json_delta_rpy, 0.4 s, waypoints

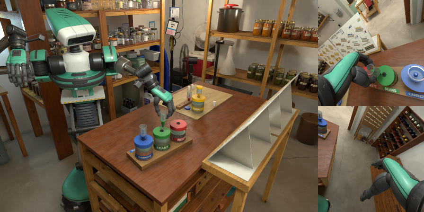R 376 -212 357, 0 0 -100, 100 0 0, 96, tips 15 -12 123, 21 106 124, 4 106 125, -13 107 122, -28 104 102. L 625 368 206, -1 0 -100, -63 -78 1, 25, tips 15 -27 124, 24 -69 125, 6 -66 125, -10 -43 56, -22 -42 51. Base. Camera 1440 76 686, -85 28 -45, 31 95 0

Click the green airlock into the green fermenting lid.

{"right": {"position": {"x": -0.8, "y": 0.5, "z": 0.3}, "rotation": {"roll": 0.1, "pitch": -0.1, "yaw": 0.0}}, "left": {"position": {"x": 1.9, "y": -0.6, "z": -2.0}, "rotation": {"roll": 0.0, "pitch": -0.5, "yaw": 0.1}, "grip": 0.11, "thumb": {"thumb_x": 6.0, "thumb_y": -39.8, "thumb_z": -19.0}, "index": {"index_x": -3.4, "index_y": 23.0, "index_z": -8.0}, "middle": {"middle_x": -0.7, "middle_y": 19.0, "middle_z": -9.0}, "ring": {"ring_x": -0.1, "ring_y": -0.3, "ring_z": -0.2}, "little": {"little_x": 0.6, "little_y": 0.8, "little_z": 0.3}}}
